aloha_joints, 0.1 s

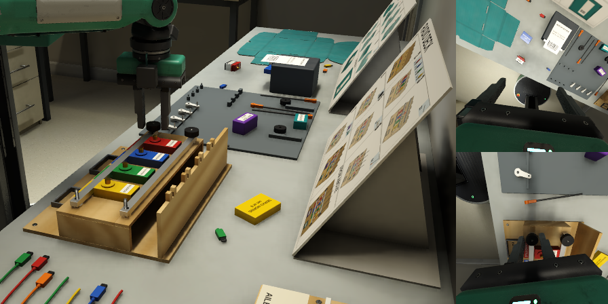R joints 44 88 -49 127 -95 87 -46, 404 -436 77, 0 0 -100, 100 -9 0, 32. L joints 116 31 -95 95 -67 96 -115, 563 111 318, 0 0 -100, 0 -100 0, 110. Torso joints 563. Base. Camera 526 -1298 431, 2 90 -43, 100 0 3
[2.033, 0.535, -1.658, 1.665, -1.162, 1.682, -2.005, 1.00, 0.764, 1.537, -0.859, 2.217, -1.652, 1.510, -0.807, 0.29, 0.563, 0.000, 0.000, 0.000]

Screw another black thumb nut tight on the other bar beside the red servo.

[2.033, 0.535, -1.658, 1.665, -1.162, 1.682, -2.005, 1.00, 0.754, 1.539, -0.851, 2.216, -1.651, 1.507, -1.333, 0.29, 0.563, 0.000, 0.000, 0.000]
